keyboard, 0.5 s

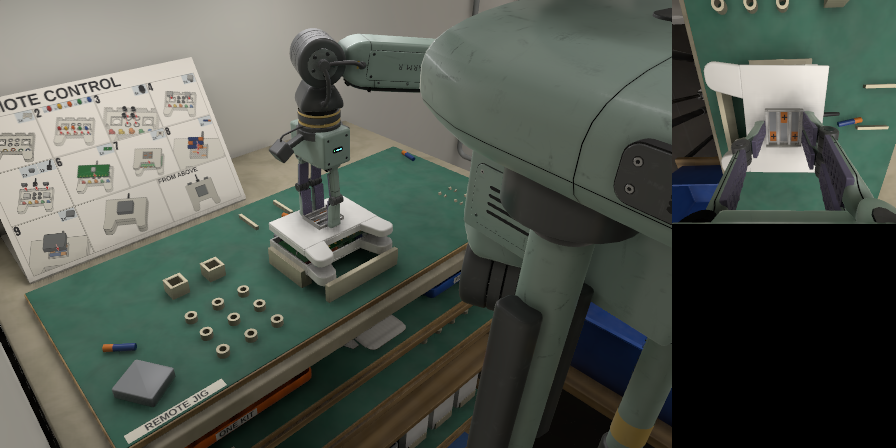R -28 448 757, 0 100 0, -63 0 78, 45. Base. Camera 551, -1 53 85, 100 1 0

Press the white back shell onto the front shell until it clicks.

> f8 s3 q1 x6
